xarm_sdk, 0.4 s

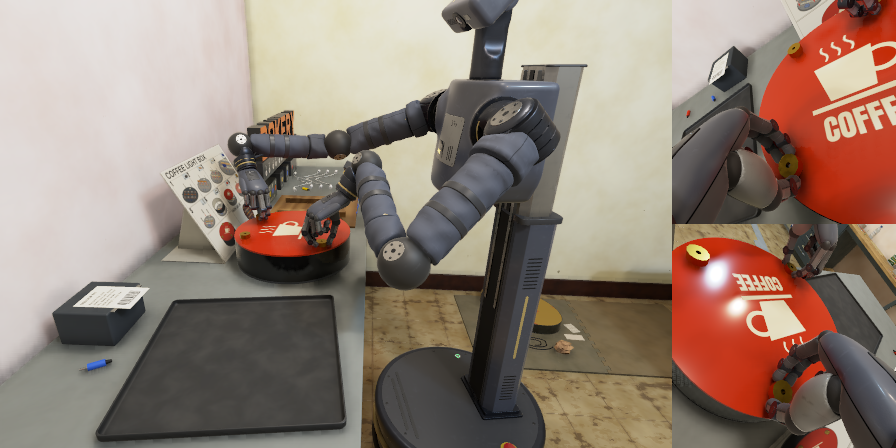R 607 -176 99, -1 2 -100, -42 91 2, 20, tips 16 28 124, 23 63 124, 6 64 125, -10 40 62, -21 40 56. L 437 30 99, 2 0 -100, -99 -11 -2, 20, tips 14 -29 124, 24 -64 125, 6 -64 124, -10 -40 62, -21 -39 56. Base. Camera 481 927 504, -8 -92 -37, -100 9 0
right.set_servo_cartesian([606.8, -176.3, 98.7, 179.0, -0.1, -155.1])
right.set_gripper_position(177)
right.move_thumb(16.4, 28.4, 124.2)
right.move_index(23.2, 62.6, 124.4)
right.move_middle(6.1, 64.1, 124.6)
right.move_ring(-9.9, 39.9, 62.2)
right.move_little(-20.9, 39.9, 56.2)
left.set_servo_cartesian([437.0, 29.7, 99.0, -178.9, -0.1, -83.9])
left.set_gripper_position(180)
left.move_thumb(14.3, -28.7, 123.9)
left.move_index(23.6, -64.3, 124.7)
left.move_middle(5.9, -63.8, 124.2)
left.move_ring(-9.7, -40.0, 62.0)
left.move_little(-20.6, -39.1, 55.6)
base.move(0.0, 0.0, 0.0)

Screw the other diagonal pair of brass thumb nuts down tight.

right.set_servo_cartesian([608.3, -175.6, 98.3, 179.1, -0.3, -189.9])
right.set_gripper_position(29)
right.move_thumb(17.2, 52.4, 115.8)
right.move_index(22.2, 53.6, 121.4)
right.move_middle(5.2, 51.8, 119.5)
right.move_ring(-9.9, 39.9, 58.2)
right.move_little(-21.0, 40.0, 53.4)
left.set_servo_cartesian([437.9, 28.9, 98.9, -179.0, 0.0, -110.5])
left.set_gripper_position(38)
left.move_thumb(17.4, -55.9, 113.9)
left.move_index(21.8, -52.0, 120.6)
left.move_middle(6.0, -52.6, 120.1)
left.move_ring(-9.6, -39.9, 58.0)
left.move_little(-20.6, -40.1, 52.2)
